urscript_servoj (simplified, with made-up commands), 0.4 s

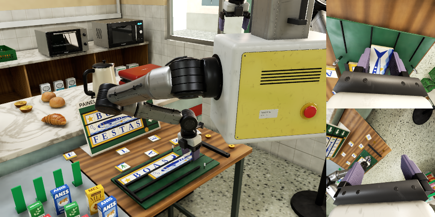R joints 113 23 -80 93 101 -104 72, 507 -60 544, 21 0 -98, 0 -100 0, 94. L joints 63 45 -110 125 45 -66 36, 323 158 30, 7 -10 -99, -82 -57 0, 49. Torso joints 424. Base. Camera -724 388 697, 92 -10 -39, -12 -99 -2
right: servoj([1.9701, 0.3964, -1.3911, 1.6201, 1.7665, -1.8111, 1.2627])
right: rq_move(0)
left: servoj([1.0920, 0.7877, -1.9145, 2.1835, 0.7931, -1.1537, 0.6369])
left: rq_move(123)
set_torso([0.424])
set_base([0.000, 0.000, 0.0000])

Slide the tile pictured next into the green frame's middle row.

left: servoj([1.0881, 0.8032, -1.9184, 2.1951, 0.7818, -1.1511, 0.6354])
left: rq_move(92)
set_base([0.000, 0.000, 0.0001])
